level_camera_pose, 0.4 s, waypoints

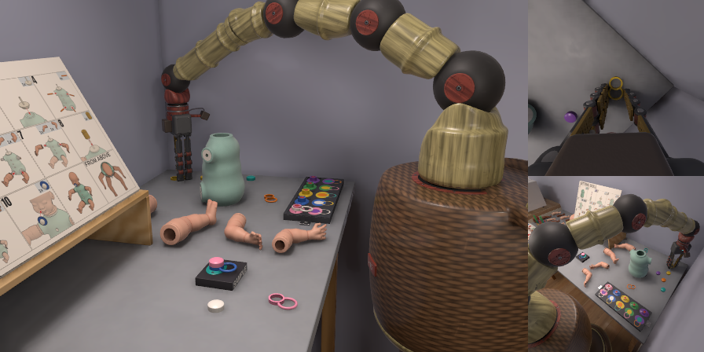R -252 416 1425, 0 100 0, -45 0 89, 32. Base. Camera 437, 0 29 96, 100 1 0
R437604606500600500455500589032 B500500500

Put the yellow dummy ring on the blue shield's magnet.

R437601606500600500455501589026
